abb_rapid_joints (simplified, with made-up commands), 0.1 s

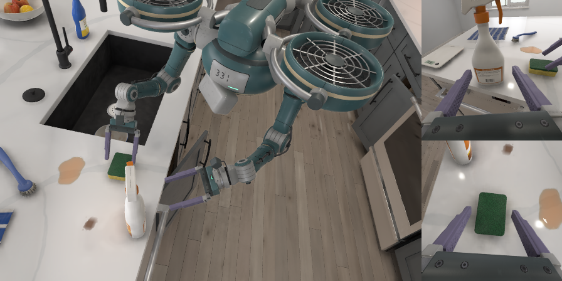R joints 5 12 10 109 29 -83 153, 401 -227 288, 55 24 -80, 40 -92 0, 80. L joints 13 6 -11 96 55 -50 134, 458 16 372, 64 -70 -30, -74 -67 0, 80. Torso joints 691. Camera 807 208 1131, -60 -19 -77, -47 87 15
T_ROB_R: MoveAbsJ [5.3,12.2,9.9,108.8,29.4,-82.8,153.5], v10, fine, tool0;
T_ROB_R: g_MoveTo 80.0;
T_ROB_L: MoveAbsJ [12.6,6.0,-11.1,96.3,55.0,-49.5,133.6], v10, fine, tool0;
T_ROB_L: g_MoveTo 80.0;
Set_torso [690.9];

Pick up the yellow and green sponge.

T_ROB_R: MoveAbsJ [5.5,11.2,9.2,103.3,28.8,-77.9,151.0], v300, fine, tool0;
T_ROB_L: MoveAbsJ [12.7,6.0,-11.1,96.3,55.1,-49.5,133.5], v10, fine, tool0;
